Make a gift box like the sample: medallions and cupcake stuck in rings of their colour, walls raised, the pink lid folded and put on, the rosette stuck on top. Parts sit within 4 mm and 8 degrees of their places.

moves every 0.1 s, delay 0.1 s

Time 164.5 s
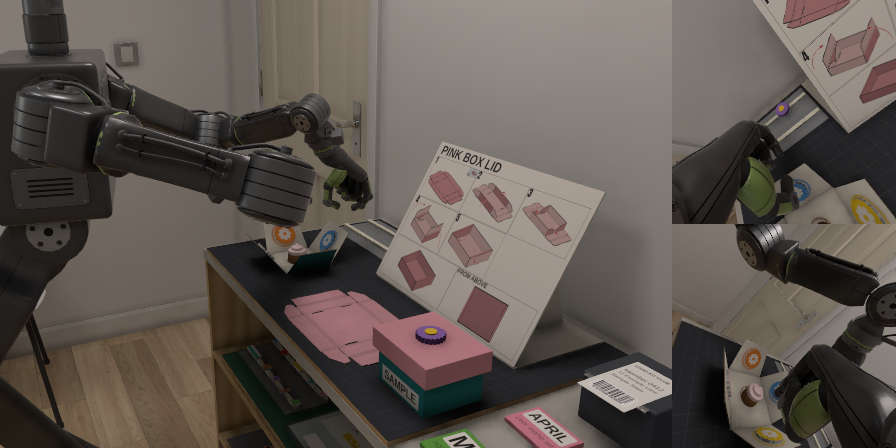C519 R476616579515589543504456590000t521544580i517547624m506543574r490540566l478539560e482565464 L505616600484598492411482458014t517474606i517432608m506457575r490460566l479461560e428582634

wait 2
Lt501502505i500496506m500500504
Lt501509513i500485515m499496521
Lt501522517i504471516m499473542
Lt499531513i506469509m500448545
Lt500528505i505481502m501448529
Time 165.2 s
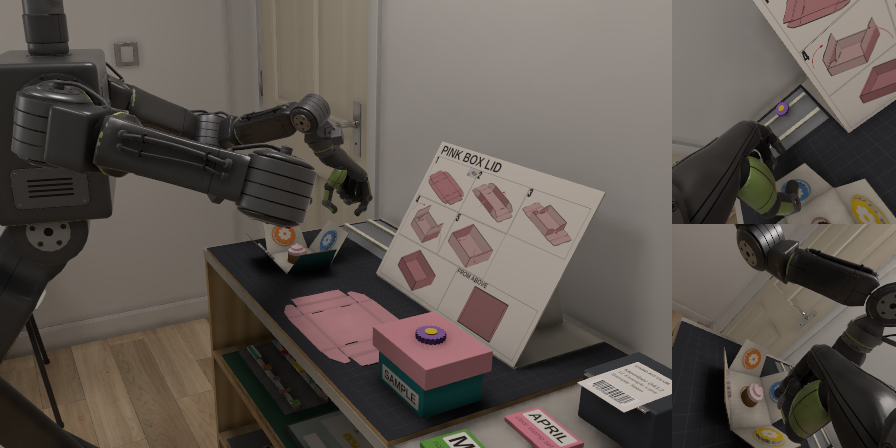C519 R476616579515589543504456590000t521544580i517547624m506543574r490540566l478539560e482565464 L505616600484598492411482458046t518488622i518409625m505445607r490460566l479461560e428582634

Lt499517500i504494500m501465509
Lt498506499i502498500m501481500
Lt498503499i501497499
hold
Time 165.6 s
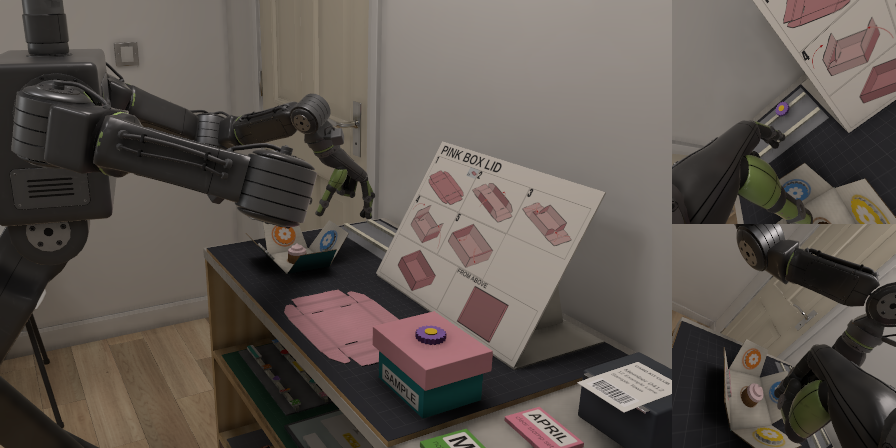C519 R476616579515589543504456590000t521544580i517547624m506543574r490540566l478539560e482565464 L505616600484598492411482458096t516510624i524396625m506397625r490460566l479461560e428582634

R499500500499500500500 L497499499500501499500t499492501i500508501m500510500
R498506500496500500500 L491501498500504498500t500485501i500512500m500512500
R498514500492500500500 L482503497501509497500t500485501m500512500
R498525501488500501500 L469506495501516494500t500489500m500512500
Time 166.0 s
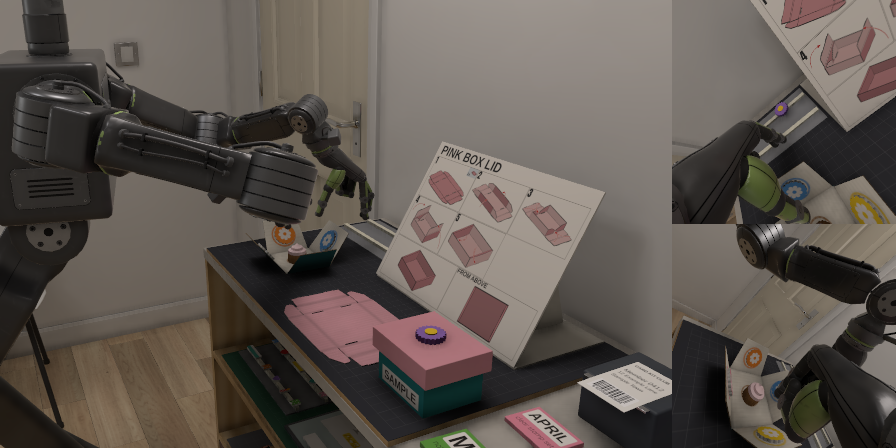C519 R475619579515591540504459591000t521544580i517547624m506543574r490540566l478539560e483563467 L503617599486599493409484462080t515501625i523407627m506405625r490460566l479461560e424583637

R498531502488500501500 L459509494501521492500t500496500i500507499m500505500
R499533503491500500500 L456512494502523492500t500495500i500505500m500505500
R500530503494500500500 L460514494502521493500i500506500m500503500
R501521501 L471516494501516495500t500496500i501500500
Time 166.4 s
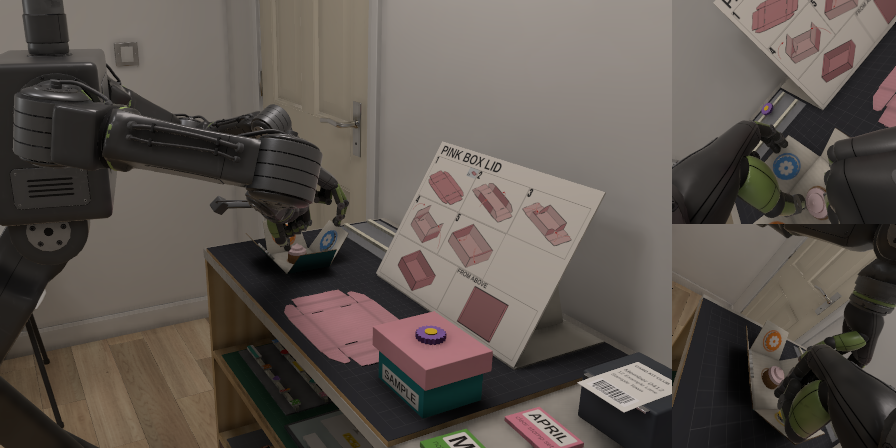C519 R475632580514596525504474596000t521544580i517547624m506543574r490540566l478539560e483564476 L486621597496600499400496491065t515493625i523414625m506412625r490460566l479461560e406587648

R501513499 L483515496500510497500t500501500i500501500m500501500
R500505499 L493512497t500498500i500502500m500501500
L498508499500501499500t499500500i500501500
Lt500497500i500502500m500502500
